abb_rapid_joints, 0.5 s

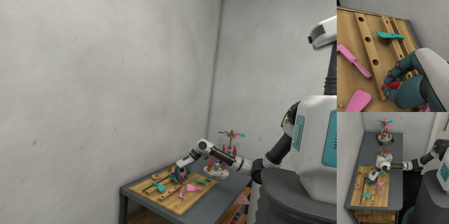R joints 14 19 95 36 -76 -27, 505 -286 52, 1 0 -100, 87 49 1, 5, tips 15 36 124, 23 54 125, 7 58 125, -10 40 59, -21 40 54. Torso joints 457. Base. Camera 256 725 545, 34 -93 -12, -93 -35 9
MoveAbsJ [14.3,18.8,95.0,36.1,-75.6,-27.2], vmax, fine, tool0;
g_MoveTo 4.8;
Set_thumb [15.3,36.1,123.9];
Set_index [23.0,53.8,124.9];
Set_middle [6.6,58.0,125.1];
Set_ring [-9.8,40.5,58.8];
Set_little [-20.9,40.1,53.8];
Set_torso [456.7];
Set_base [0.0,0.0,0.0];

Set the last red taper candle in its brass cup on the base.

MoveAbsJ [16.0,20.1,97.4,35.1,-78.2,-21.8], vmax, fine, tool0;
g_MoveTo 0.0;
Set_thumb [15.4,42.1,122.1];
Set_index [22.6,51.6,124.2];
Set_middle [6.4,54.4,123.5];
Set_ring [-9.9,41.2,57.9];
Set_little [-21.4,41.4,52.1];
Set_base [-0.1,0.0,0.0];
